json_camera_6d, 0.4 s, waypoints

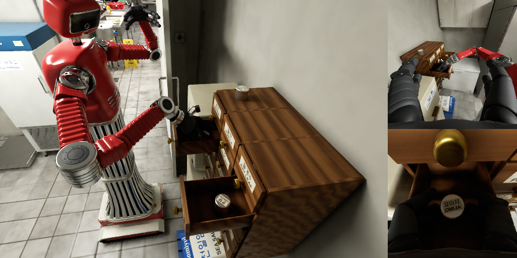R 53 21 843, 73 43 52, 16 64 -75, 59, tips 18 -38 147, 18 37 147, -18 37 147, -18 -37 147. L -237 -495 878, 33 74 -58, -94 22 -26, 126, tips 18 74 147, 18 -74 147, -18 -74 147, -18 74 147. Camera 1848, 3 -76 -64
{"right": {"position": [0.053, 0.021, 0.843], "rotation": [0.660, -0.635, -0.402, 0.159, 0.641, -0.751], "gripper": 0.059, "thumb": [0.018, -0.038, 0.147], "index": [0.018, 0.037, 0.147], "middle": [-0.018, 0.037, 0.147], "ring": [-0.018, -0.037, 0.147]}, "left": {"position": [-0.237, -0.495, 0.878], "rotation": [0.059, -0.632, -0.773, -0.941, 0.224, -0.255], "gripper": 0.126, "thumb": [0.018, 0.074, 0.147], "index": [0.018, -0.074, 0.147], "middle": [-0.018, -0.074, 0.147], "ring": [-0.018, 0.074, 0.147]}}

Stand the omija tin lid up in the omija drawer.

{"right": {"position": [-0.001, -0.081, 0.744], "rotation": [0.660, -0.635, -0.402, 0.159, 0.641, -0.751], "gripper": 0.059, "thumb": [0.018, -0.038, 0.147], "index": [0.018, 0.037, 0.147], "middle": [-0.018, 0.037, 0.147], "ring": [-0.018, -0.038, 0.147]}, "left": {"position": [-0.237, -0.495, 0.878], "rotation": [0.059, -0.632, -0.773, -0.941, 0.224, -0.255], "gripper": 0.126, "thumb": [0.018, 0.074, 0.147], "index": [0.018, -0.074, 0.147], "middle": [-0.018, -0.074, 0.147], "ring": [-0.018, 0.074, 0.147]}}
